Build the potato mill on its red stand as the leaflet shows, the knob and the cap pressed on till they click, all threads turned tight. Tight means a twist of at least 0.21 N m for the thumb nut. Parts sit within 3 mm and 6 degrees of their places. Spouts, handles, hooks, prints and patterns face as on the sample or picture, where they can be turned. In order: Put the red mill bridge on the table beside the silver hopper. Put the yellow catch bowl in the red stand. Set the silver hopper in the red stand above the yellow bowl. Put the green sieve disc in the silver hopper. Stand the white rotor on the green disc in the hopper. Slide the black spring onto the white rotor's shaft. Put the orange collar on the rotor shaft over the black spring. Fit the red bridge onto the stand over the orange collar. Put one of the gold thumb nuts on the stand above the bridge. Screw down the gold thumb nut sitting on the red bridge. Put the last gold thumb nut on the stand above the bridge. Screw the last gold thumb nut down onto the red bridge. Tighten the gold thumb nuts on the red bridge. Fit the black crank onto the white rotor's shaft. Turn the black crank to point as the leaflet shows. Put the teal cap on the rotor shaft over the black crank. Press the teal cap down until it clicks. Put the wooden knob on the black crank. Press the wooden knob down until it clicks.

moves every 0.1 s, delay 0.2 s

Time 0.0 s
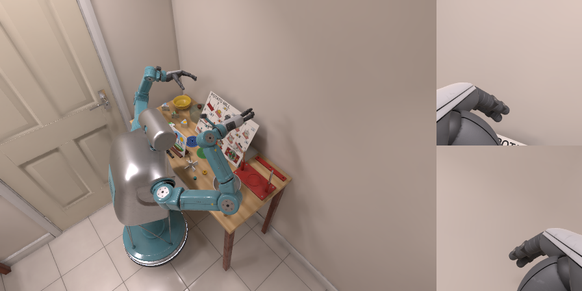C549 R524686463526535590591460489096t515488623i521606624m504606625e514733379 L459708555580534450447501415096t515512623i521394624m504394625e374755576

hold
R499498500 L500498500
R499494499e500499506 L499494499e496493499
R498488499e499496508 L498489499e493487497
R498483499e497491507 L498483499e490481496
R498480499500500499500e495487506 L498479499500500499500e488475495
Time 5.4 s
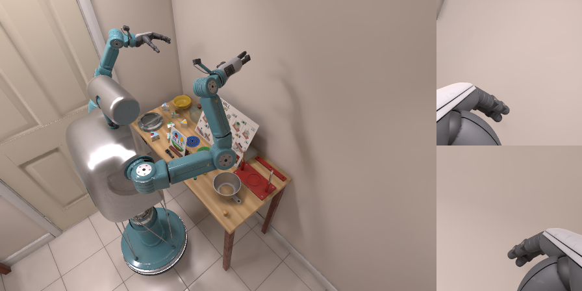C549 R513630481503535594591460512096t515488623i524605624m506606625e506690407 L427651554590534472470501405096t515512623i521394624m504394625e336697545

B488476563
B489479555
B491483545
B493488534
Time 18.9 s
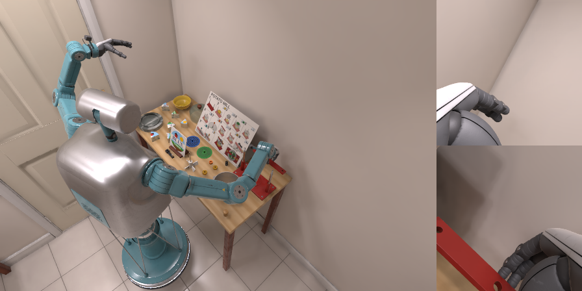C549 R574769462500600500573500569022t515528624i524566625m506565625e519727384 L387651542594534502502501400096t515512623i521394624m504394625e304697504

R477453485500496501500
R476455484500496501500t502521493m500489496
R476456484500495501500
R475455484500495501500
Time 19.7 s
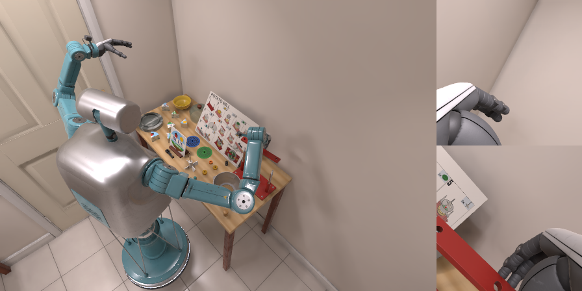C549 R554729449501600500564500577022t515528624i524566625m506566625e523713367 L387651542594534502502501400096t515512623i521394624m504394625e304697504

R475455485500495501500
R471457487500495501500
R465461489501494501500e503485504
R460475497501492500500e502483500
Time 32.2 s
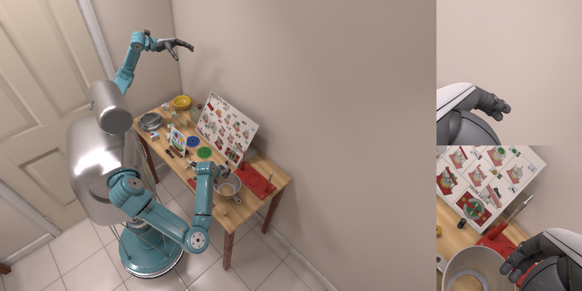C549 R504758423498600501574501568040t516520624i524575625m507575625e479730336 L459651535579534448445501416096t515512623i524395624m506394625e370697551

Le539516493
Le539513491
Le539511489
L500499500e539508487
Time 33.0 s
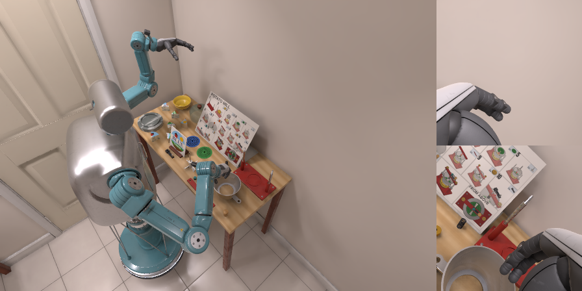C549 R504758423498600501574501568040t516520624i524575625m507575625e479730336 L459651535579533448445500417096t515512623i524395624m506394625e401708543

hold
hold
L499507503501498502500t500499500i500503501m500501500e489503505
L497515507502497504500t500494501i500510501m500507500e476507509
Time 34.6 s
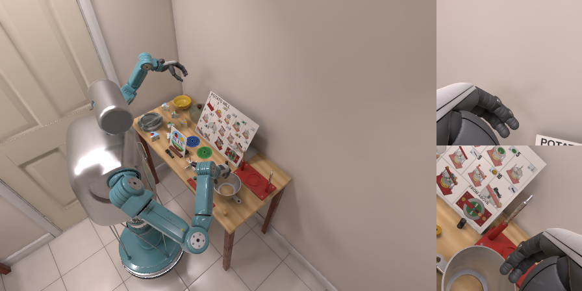C549 R504758423498600501574501568040t516520624i524575625m507575625e479729336 L451700557566574483472503404041t515482624i524427626m506426625e367723545

L493545520506491513500t500501500
L492545521507491513500t500503500
L492546522507491512500t500501500i500499500
L493546522507491512500
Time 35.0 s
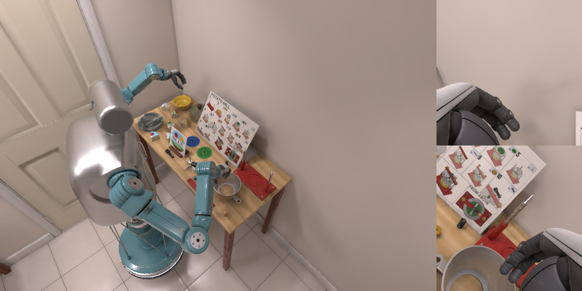C549 R504758423498600501574501568040t516520624i524575625m507575625e479729336 L447721566552586499484509402035t515478624i524428626m506428625e361727542

L493545522507491513500
L493545522506491513500
L493545522506491512500
L493545523507492512500
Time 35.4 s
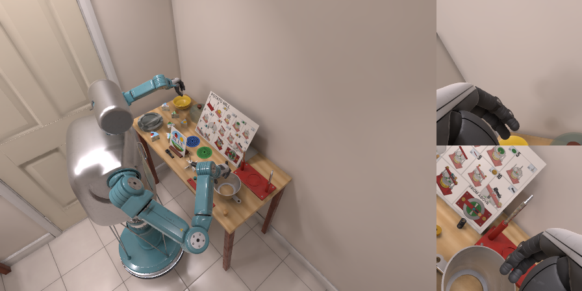C549 R504758423498600501574501568040t516520624i524575625m507575625e479729336 L443741577533593514494517402036t515479624i524428625m506428625e358730540

L493545523507492513500
L493544522507491512500
L494540520506492511500
L495534517505494509500
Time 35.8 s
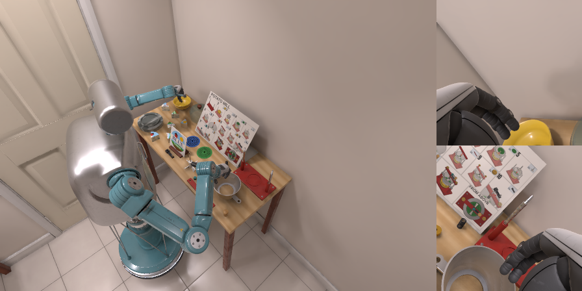C549 R504758423498600501574501568040t516520624i524575625m507575625e479729336 L439761587513596526503526404036t515479624i524428625m506428625e361734538

L496524512504495506500
L498515508503497504500
L499507504
hold
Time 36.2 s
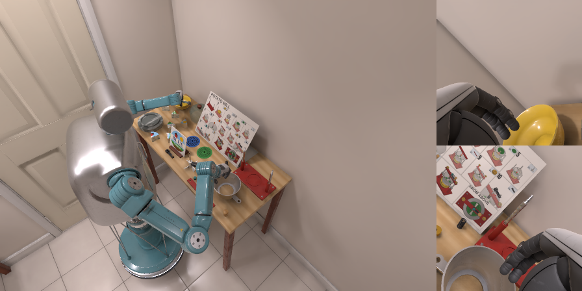C549 R504758423498600501574501568040t516520624i524575625m507575625e479729336 L436774594498594533508533406036t515479624i524428625m506428625e367739535

hold
hold
L500506501
L500513503500499500500
L500520504
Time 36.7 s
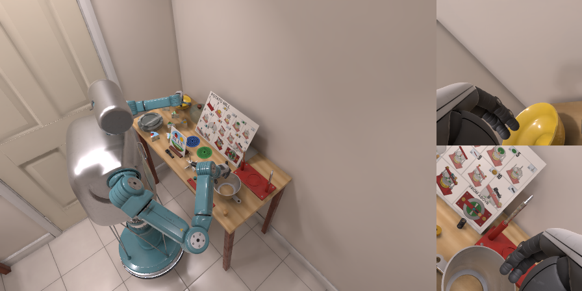C549 R504758423498600501574501568040t516520624i524575625m507575625e479729336 L436775595497594534508534406036t515479624i524428625m506428625e368739534

L500523506
L499524508
L499523508
L500518506
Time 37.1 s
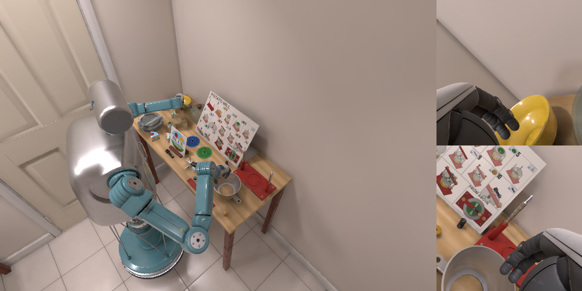C549 R504758423498600501574501568040t516520624i524575625m507575625e479729336 L436783597497594534508534406036t515479624i524428625m506428625e370742533

L500512504
hold
hold
L500500500
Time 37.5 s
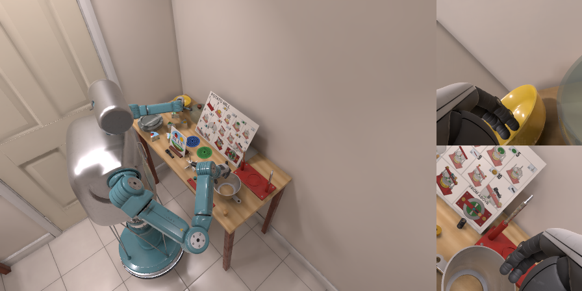C549 R504758423498600501574501568040t516520624i524575625m507575625e479729336 L436791599497594534508534406036t515479624i524428625m506428625e372744531

hold
Lt500492500i497506500m498506500
Lt499490500i499505500m498507499
Lt499487499i499510498m498510497
Lt501486497i500510497m500510496
Lt502486497i499510497m500509496
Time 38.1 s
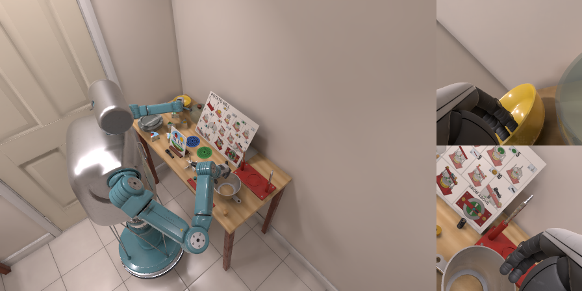C549 R504758423498600501574501568040t516520624i524575625m507575625e479729336 L436791599497594534508534406027t515473624i522432626m505432625e372744531

Lt502487497i499510497m501509496
Lt502489497i499509496m500509495
Lt502488497i499509496m500509495
Lt502487496i500509496
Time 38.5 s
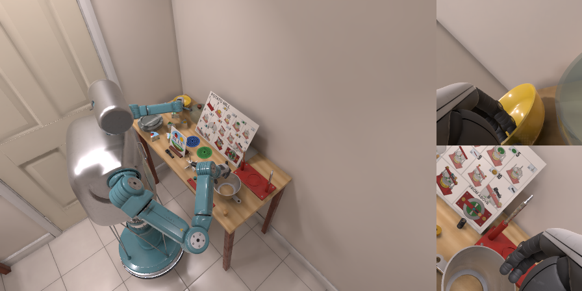C549 R504758423498600501574501568040t516520624i524575625m507575625e479729336 L436791599497594534508534406002t516459622i521443622m504443621e372744531

Lt501486495i500509496
hold
Li499510495
hold
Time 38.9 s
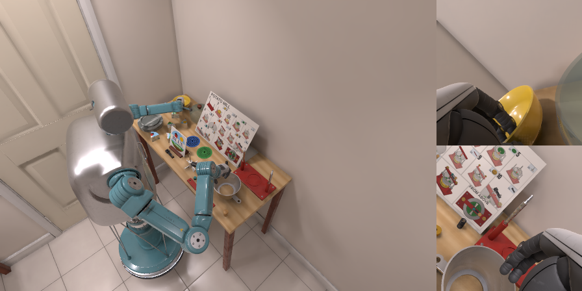C549 R504758423498600501574501568040t516520624i524575625m507575625e479729336 L436791599497594534508534406000t516459623i522444622m504445620e372744531

hold
Le501507494
Le505516485
Le508521479
L500499500e511520476
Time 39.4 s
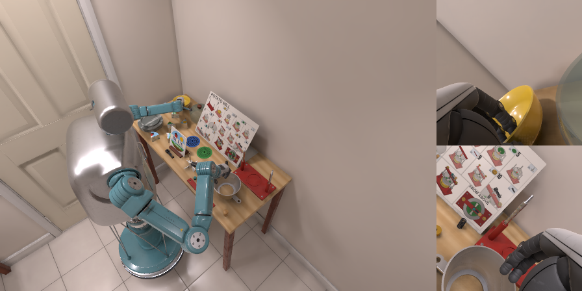C549 R504758423498600500574501568040t516520624i524575625m507575625e479730336 L436791599497594534508534406000t516459623i522444622m504445620e372745530

Le513519475
Le516517475
Le518515475
L500499501e520512475
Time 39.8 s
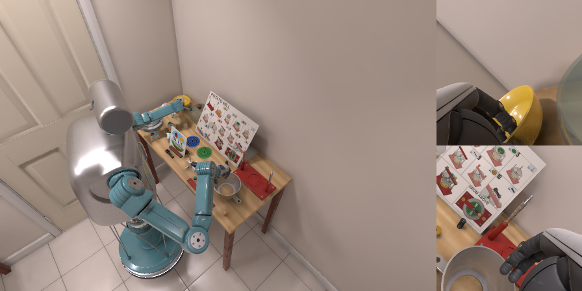C549 R504758423498600501574501568040t516520624i524575625m507575625e479730336 L436791599497594533508534406000t516459623i522444622m504445620e377753520

Le520509477
L499500500
hold
hold
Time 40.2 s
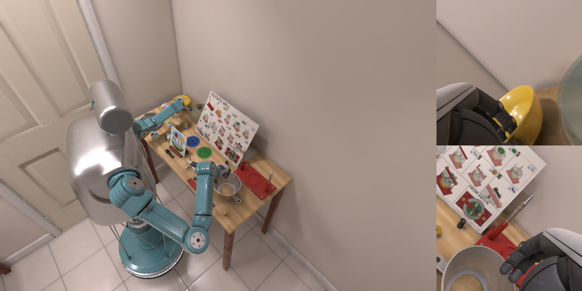C549 R504758423498600501574501568040t516520624i524575625m507575625e479730336 L436791599497594533508533406000t516459623i522444622m504445620e385759510

hold
hold
L500493500
L501485499
L502476497501502500500
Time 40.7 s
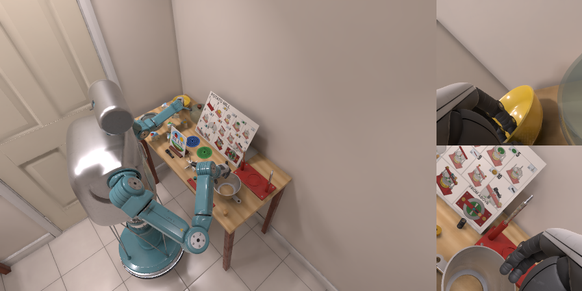C549 R504758423498600501574501568040t516520624i524575625m507575625e479730336 L436791599497594534508534406000t516459623i522444622m504445620e386759509

L503468493501505500500
L505460487502509500500
L508456482502513500500
L511456478502516500500
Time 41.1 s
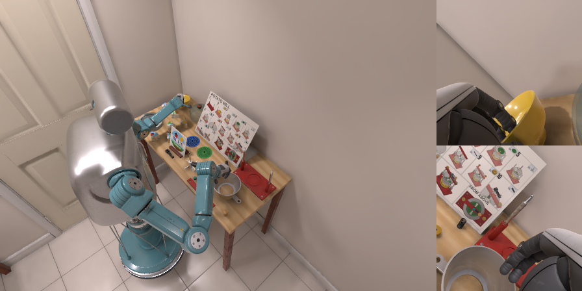C549 R504758423498600500574501568040t516520624i524575625m507575625e479730336 L436782598499594534505534406000t517459623i522444622m504445620e385759510

L512457477503518500500
L512457476503518499500
L511458476502518499500
L512459477502518499500
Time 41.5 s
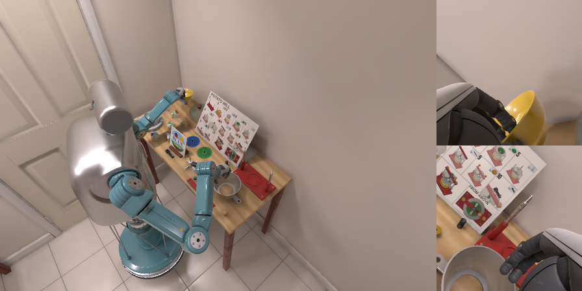C549 R504758423498600501574501568040t516520624i524575625m507575625e479730336 L441763589507593537484538409000t517459623i522444622m504445620e380759510

L512459477503518499500
L512459476503518499500e498490516
L512460475502518499500e501488518
L513461475502518498500
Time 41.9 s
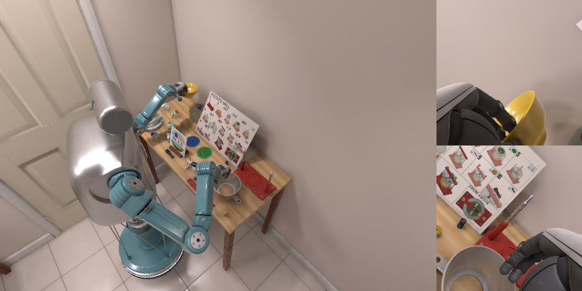C549 R504758423498600500574501568040t516520624i524575625m507575625e479730336 L447745579518591537461541418000t517459623i522444622m504445620e378757514

L513462476502518498500
L513462476502518498500
L513464476502518498500
L511468478501516498500
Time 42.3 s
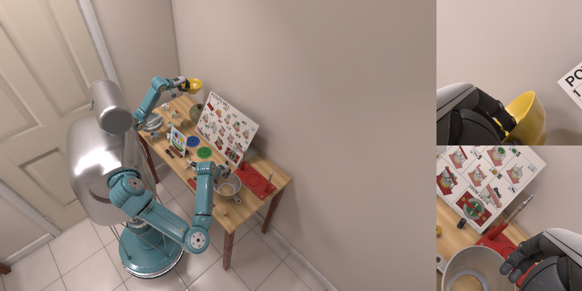C549 R504758423498600500574501568040t516520624i524575625m507575625e479730336 L452728568529590533441544432000t517459623i522444622m504445620e380752522

L509473482501513499500
L507480487501509499500
L505487492501506499500
L502494496
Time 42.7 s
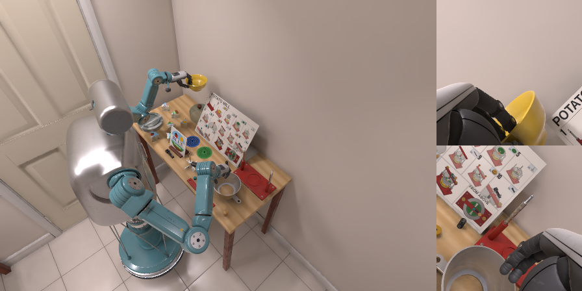C549 R504758423498600500574501568040t516520624i524575625m507575625e479730336 L458715558538588527428547449000t517459623i522444622m504445620e385745528

L500498499500501499500
hold
hold
hold
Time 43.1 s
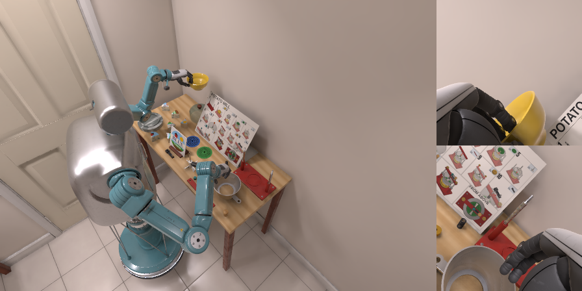C549 R504758423498600501574501568040t516520624i524575625m507575625e479730336 L459711556540588525426548453000t517459623i522444622m504445620e387743529

B500495499
B501487497
B502477495
B503468493
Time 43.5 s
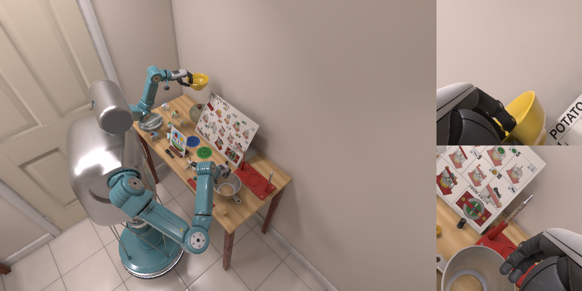C549 R505758423498600500574502568040t516520624i524575625m507575625e480730335 L459711556541588525426548453000t517459623i522444622m504445620e387744529

B504460492
B505453490
B506447489
B506442487
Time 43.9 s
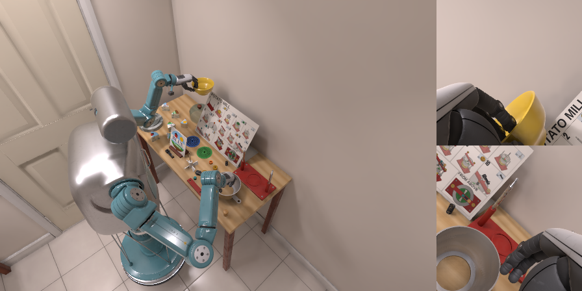C549 R511758408498600500575501566040t516520624i524575625m507575625e484730322 L469711542541588524425548455000t517459623i522444622m504445620e396744517

B506438486
B506435486
B507434486
B507434486
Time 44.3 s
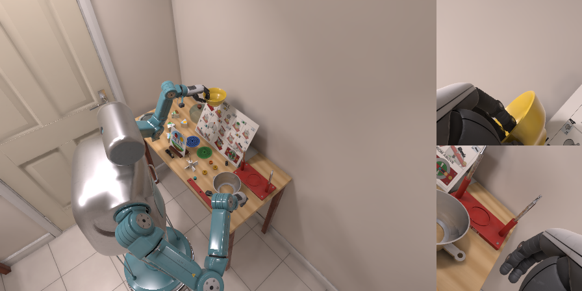C549 R524758380498600501578501563040t516520624i524575625m507575625e493730295 L486711516542588523423548458000t517459623i522444622m504445620e413744493

B506435486
B506438487
B506442488
B505448489
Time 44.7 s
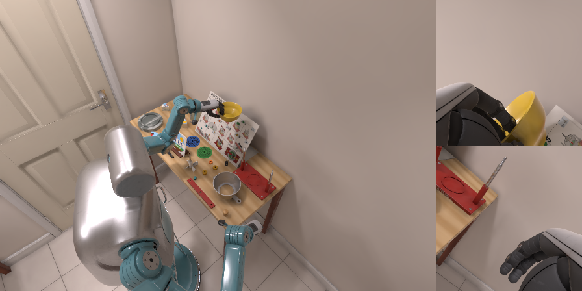C549 R536758348498600501580501560040t516520624i524575625m507575625e502730264 L505711485543588521421548461000t517459623i522444622m504445620e431744466

B504454490
B504461491
B503469493
B503477495
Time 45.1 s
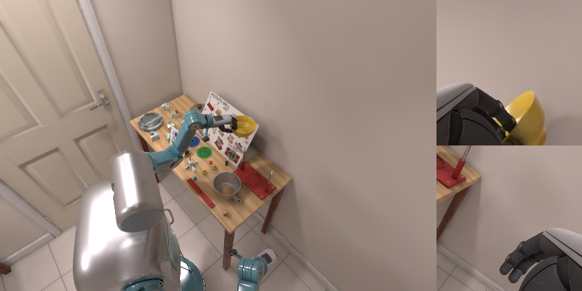C549 R545758324498600501582501557040t516520624i524575625m507575625e508730239 L518711462544588520420548464000t517459623i522444622m504445620e444744443

B502486497
hold
hold
hold
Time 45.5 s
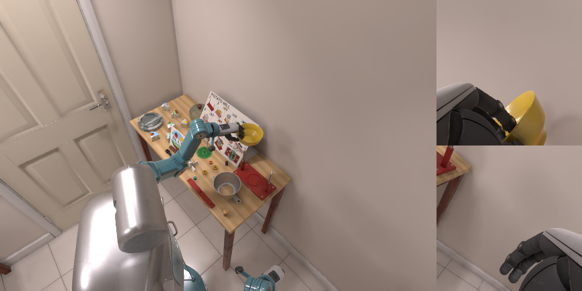C549 R549758309498600501583501555040t516520624i524575625m507575625e511730227 L525711447544588519419548466000t517459623i522444622m504445620e450744432

hold
hold
hold
hold
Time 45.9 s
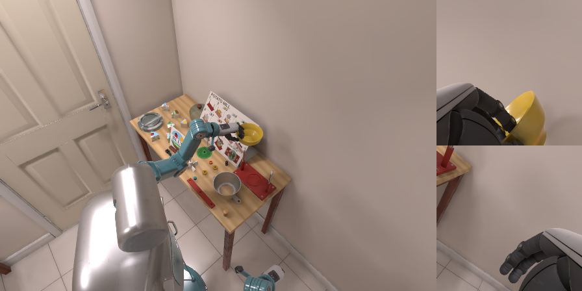C549 R549758309498600501583501555040t516520624i524575625m507575625e511730227 L525711448544588519419548465000t517459623i522444622m504445620e450744432

L502506498500498499500
L506513495501495499500
L510522493501491499500
L513529492501489498500
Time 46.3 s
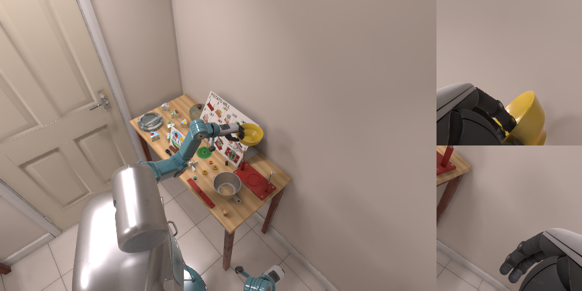C549 R549758309498600501583501555040t516520624i524575625m507575625e511730227 L526712448544588519420548464000t517459623i522444622m504445620e450744432

L516536489502487498500
L519541488502484498500
L519543488502483498500
L519544488502484497500
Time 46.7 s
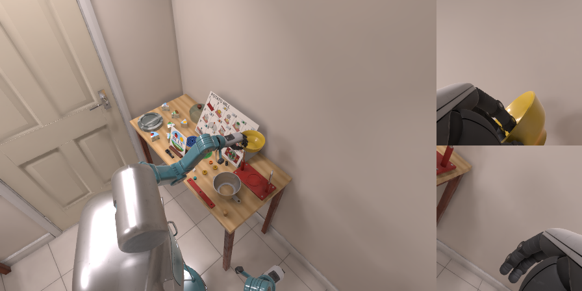C549 R549758309498600501583501555040t516520624i524575625m507575625e511730227 L531725444542587527427550453000t517459623i522444622m504445620e448752423

L518544489502484497500
L517544489502484498500e504510470
L516544489502484498500e505504483
L515545490502485498500e508500492
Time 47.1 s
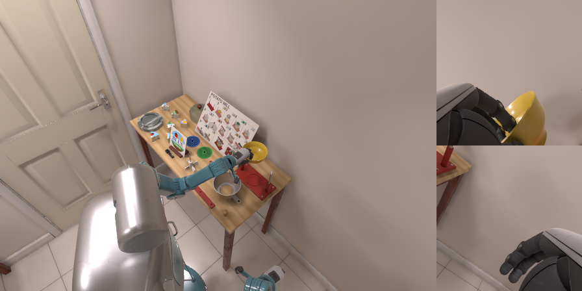C549 R549758309498600501583501555040t516520624i524575625m507575625e511730227 L539744440536585539442553438000t517459623i522444622m504445620e449760407

L514545492502485499500e512496500
L512544493502486499500e515494500
L509539495502488498500e516494499
L507532495501490499500e516493500
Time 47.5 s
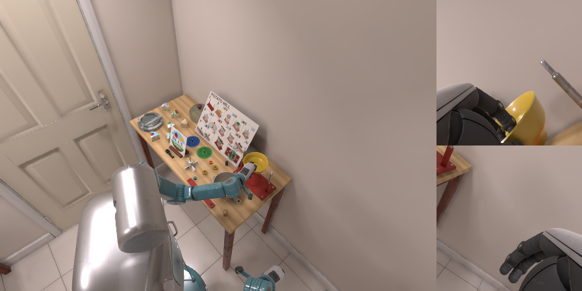C549 R549758309498600501583501555040t516520624i524575625m507575625e511730227 L546765435527583548459555428000t517459623i522444622m504445620e453761403

L504522497501493499500e513493501
L502514499501495499500e509495500
L501506500
hold
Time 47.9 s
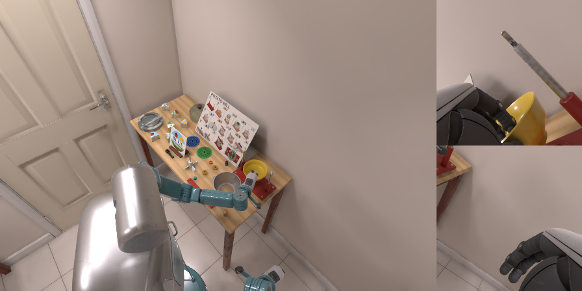C549 R549758309498600501583501555040t516520624i524575625m507575625e511730227 L548779434520581554471558424000t517459623i522444622m504445620e459758402

L500499499
hold
hold
hold
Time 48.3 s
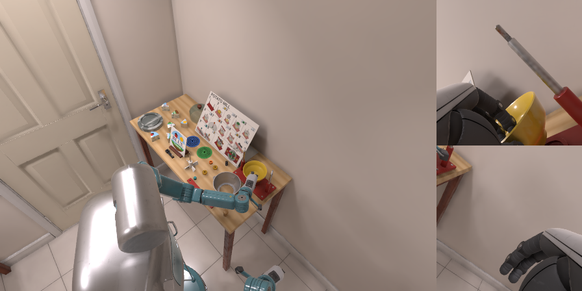C549 R549758309498600501583501555040t516520624i524575625m507575625e511730227 L549781434519581555473558423000t517459623i522444622m504445620e460757402

L501503499498499502500
L503507498496499504500
L504508497496499504500
L503508497497499503500
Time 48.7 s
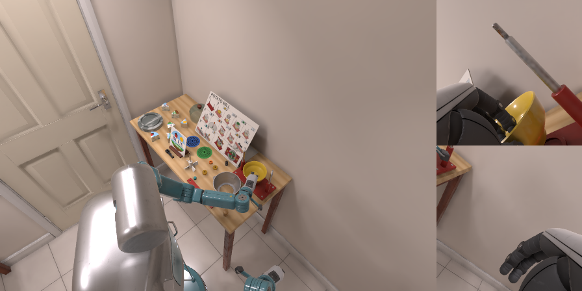C549 R549758309498600501583501555040t516520624i524575625m507575625e511730227 L549782433517583553473556422000t517459623i522444622m504445620e461757402

L501507498
L500506499
L500505500500500500500
L500504501
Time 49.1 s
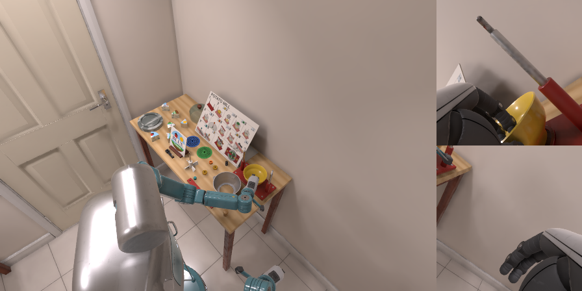C549 R549758309498600501583501555040t516520624i524575625m507575625e511730227 L550785432514586550472552419000t517459623i522444622m504445620e463756400

L501504501
L501503501
L500502501
hold
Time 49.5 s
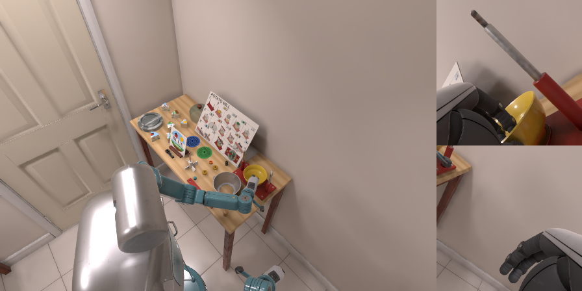C549 R549758309498600501583501555040t516520624i524575625m507575625e511730227 L550788433513586550472551419000t517459623i522444622m504445620e463756399

hold
hold
Lt501493498i499505498m500504498
L500500500500500500500t501500500i500500501m500501500
